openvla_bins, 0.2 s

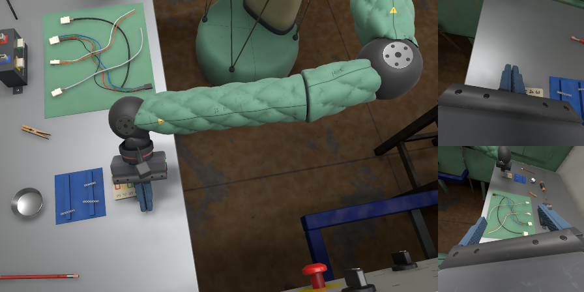R -296 -504 750, 6 99 13, -84 12 -53, 110. L -164 133 758, 5 90 43, -99 10 -9, 3. Camera 779, 5 -35 -94

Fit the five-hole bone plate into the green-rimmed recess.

128 128 128 128 128 128 255 129 128 128 128 129 129 15
